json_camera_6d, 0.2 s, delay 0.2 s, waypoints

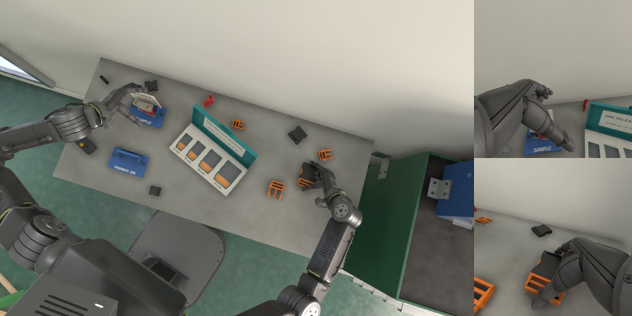R 244 60 1058, -55 -5 83, 33 -93 15, 60, tips 13 -10 103, 13 88 104, 5 36 63, -8 34 55, -18 33 50. L -270 -145 876, 57 16 81, -6 99 -16, 81, tips 13 10 103, 18 -89 104, 3 -90 105, -11 -90 102, -24 -88 86. Base. Camera 1911, 2 -15 -99
{"right": {"position": [0.244, 0.060, 1.058], "rotation": [-0.770, -0.356, -0.530, 0.326, -0.933, 0.153], "gripper": 0.060, "thumb": [0.013, -0.010, 0.103], "index": [0.013, 0.088, 0.104], "middle": [0.005, 0.036, 0.063], "ring": [-0.008, 0.034, 0.055], "little": [-0.018, 0.033, 0.050]}, "left": {"position": [-0.270, -0.145, 0.876], "rotation": [0.822, -0.041, -0.568, -0.060, 0.986, -0.157], "gripper": 0.081, "thumb": [0.013, 0.010, 0.103], "index": [0.018, -0.089, 0.104], "middle": [0.003, -0.090, 0.105], "ring": [-0.011, -0.090, 0.102], "little": [-0.024, -0.088, 0.086]}, "base": [0.000, 0.000, 0.000]}

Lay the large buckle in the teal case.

{"right": {"position": [0.246, 0.060, 1.058], "rotation": [-0.773, -0.350, -0.530, 0.319, -0.935, 0.152], "gripper": 0.054, "thumb": [0.013, -0.005, 0.105], "index": [0.013, 0.085, 0.105], "middle": [0.005, 0.037, 0.062], "ring": [-0.008, 0.033, 0.055], "little": [-0.017, 0.033, 0.050]}, "left": {"position": [-0.270, -0.145, 0.876], "rotation": [0.822, -0.041, -0.568, -0.060, 0.986, -0.157], "gripper": 0.081, "thumb": [0.013, 0.010, 0.103], "index": [0.018, -0.089, 0.104], "middle": [0.003, -0.089, 0.105], "ring": [-0.011, -0.090, 0.102], "little": [-0.024, -0.088, 0.086]}, "base": [0.000, 0.000, -0.001]}
